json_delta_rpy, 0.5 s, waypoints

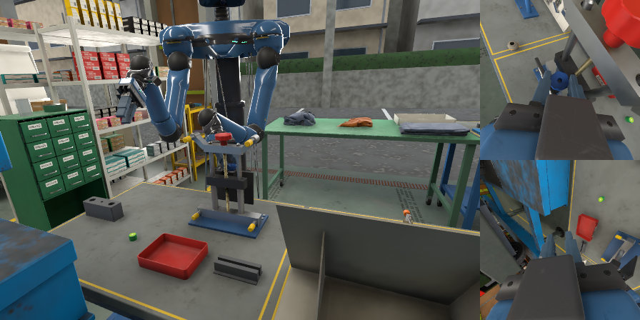R 622 -264 1121, 73 -6 -68, -68 6 -73, 22. L 568 57 939, 66 43 -62, 57 -82 4, 34. Base. Camera 1414 147 1231, -95 -6 -31, -5 100 -4

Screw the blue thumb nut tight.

{"right": {"position": {"x": -0.4, "y": 1.0, "z": 0.5}, "rotation": {"roll": -0.1, "pitch": 0.0, "yaw": 0.0}}, "left": {"position": {"x": 0.4, "y": 3.2, "z": -1.3}, "rotation": {"roll": 1.9, "pitch": 0.6, "yaw": -46.6}, "grip": 0.00}, "base": {"forward": -0.1, "left": 0.0, "turn_left": 0.0}}
